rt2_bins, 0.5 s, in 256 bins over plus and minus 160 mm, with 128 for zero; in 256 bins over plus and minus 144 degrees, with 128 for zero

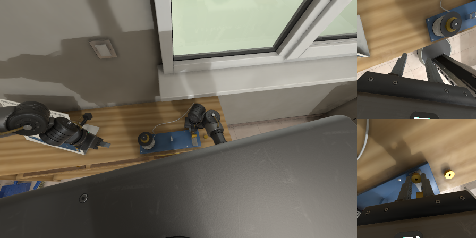R 396 -179 47, -6 1 -100, -33 -94 1, 23. L 370 290 230, 5 -20 -98, -62 -78 12, 46. Base. Camera 111 -14 849, 43 -11 -90, -24 -97 0

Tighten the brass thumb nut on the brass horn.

0 128 128 128 126 127 77 255 128 128 128 128 128 128 149 128 128 128
